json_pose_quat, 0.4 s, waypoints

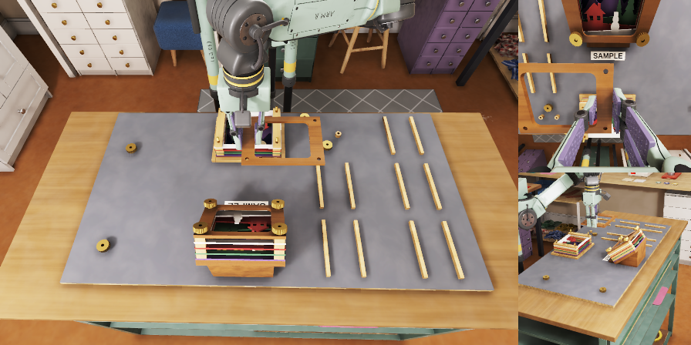R 613 -106 1026, 1 0 -100, -24 -97 0, 24. Base. Camera 997 -160 1508, -52 10 -85, 22 98 -2
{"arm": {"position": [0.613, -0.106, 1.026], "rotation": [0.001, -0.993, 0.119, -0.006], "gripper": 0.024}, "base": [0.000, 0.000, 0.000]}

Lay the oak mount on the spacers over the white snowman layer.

{"arm": {"position": [0.518, -0.143, 1.000], "rotation": [-0.002, -0.993, 0.119, -0.002], "gripper": 0.019}}
